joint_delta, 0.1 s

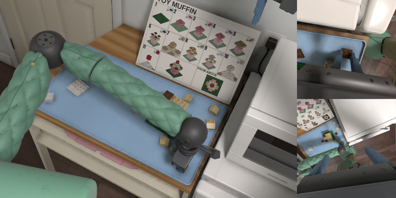R joints 3 137 29 94 143 -109 54, 519 -429 581, 0 0 -100, -48 -88 0, 110. L joints 103 -3 -94 112 100 -81 1, 444 -292 26, 0 0 -100, -92 38 0, 25. Torso joints 449. Camera -105 -216 1079, 60 6 -79, 17 -98 5

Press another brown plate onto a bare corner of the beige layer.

L510506517496516487492488
